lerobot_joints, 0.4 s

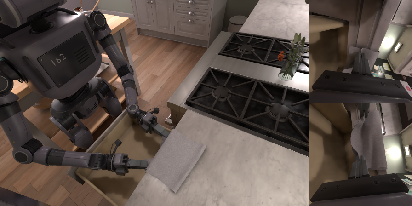R joints 16 24 -40 78 -137 -7 -103, 568 -132 838, 88 47 -9, 9 4 100, 2. L joints 21 2 -48 73 -70 -37 1, 582 23 865, 99 -13 -9, 10 1 100, 2. Torso joints 419. Camera 833 -293 1537, -45 50 -74, 83 55 -13
{"right_j1.pos": 16.1, "right_j2.pos": 24.1, "right_j3.pos": -39.9, "right_j4.pos": 78.3, "right_j5.pos": -137.1, "right_j6.pos": -7.3, "right_j7.pos": -102.9, "right_grip.pos": 2, "left_j1.pos": 20.8, "left_j2.pos": 1.8, "left_j3.pos": -47.9, "left_j4.pos": 72.6, "left_j5.pos": -70.1, "left_j6.pos": -36.8, "left_j7.pos": 1.1, "left_grip.pos": 2, "t1.pos": 419.2}

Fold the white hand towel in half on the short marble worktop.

{"right_j1.pos": 12.5, "right_j2.pos": 23.9, "right_j3.pos": -35.3, "right_j4.pos": 84.0, "right_j5.pos": -137.5, "right_j6.pos": -3.0, "right_j7.pos": -105.1, "right_grip.pos": 0, "left_j1.pos": 19.4, "left_j2.pos": 2.7, "left_j3.pos": -47.5, "left_j4.pos": 77.2, "left_j5.pos": -66.7, "left_j6.pos": -37.8, "left_j7.pos": -3.8, "left_grip.pos": 0, "t1.pos": 419.3}
